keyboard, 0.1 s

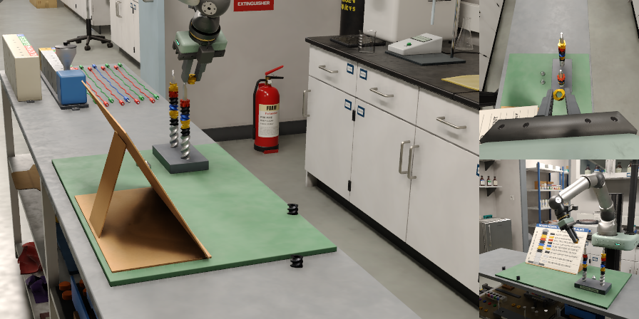R -107 400 1812, -23 85 47, 89 0 45, 22. Base. Camera 661, 0 32 95, 100 -1 0

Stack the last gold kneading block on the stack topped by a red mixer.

> a3 r5 w11 q1 x22
